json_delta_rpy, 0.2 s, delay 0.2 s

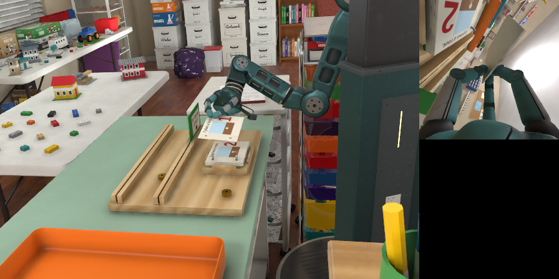R 73 432 907, -80 59 -7, -10 -2 100, 0, tips 0 -11 152, 6 3 151, -6 4 152. Base. Camera -1093 686 1340, 90 -18 -39, -23 -97 -8

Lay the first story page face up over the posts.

{"arm": {"position": {"x": -0.5, "y": -1.3, "z": -7.3}, "rotation": {"roll": -0.3, "pitch": 0.1, "yaw": -0.2}}}
